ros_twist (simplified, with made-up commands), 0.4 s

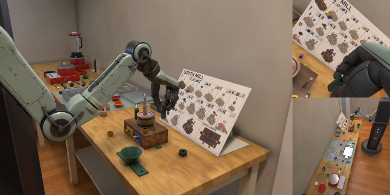R 87 586 974, 1 0 -100, 0 100 0, 12, tips 19 40 148, 32 71 151, 8 70 149, -14 52 68. Base. Camera 815 49 1327, -80 50 -33, 53 85 0

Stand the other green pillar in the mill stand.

twist: {linear: {x: -0.117, y: -0.014, z: 0.007}, angular: {x: 0.00, y: 0.00, z: 0.00}}
gripper: {position: 0.000}
thumb: {thumb_x: 0.000, thumb_y: 0.000, thumb_z: 0.000}
index: {index_x: 0.000, index_y: 0.000, index_z: 0.000}
middle: {middle_x: 0.000, middle_y: 0.000, middle_z: 0.000}
ring: {ring_x: 0.000, ring_y: 0.000, ring_z: 0.000}
cmd_vel: {linear: {x: 0.000, y: 0.000}, angular: {z: 0.000}}
